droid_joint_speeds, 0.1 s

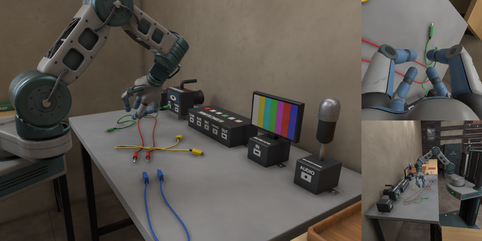R joints 86 -69 34 98 -57 42 -20, 472 -53 99, 4 64 -77, 70 53 48, 32, tips 0 -26 157, 26 0 157, 0 26 157, -26 0 157. Torso joints 531. Base. Camera -237 -788 391, 76 57 -31, 60 -80 0

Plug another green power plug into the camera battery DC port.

[-0.68, 0.34, 0.31, -0.52, -0.44, 0.56, -0.10, 0.80, 0.000, 0.000, 0.000, 0.000, 0.000, 0.000, 0.000, 0.000, 0.000, 0.000, 0.000, 0.000, 0.000, 0.000, 0.000, 0.00]
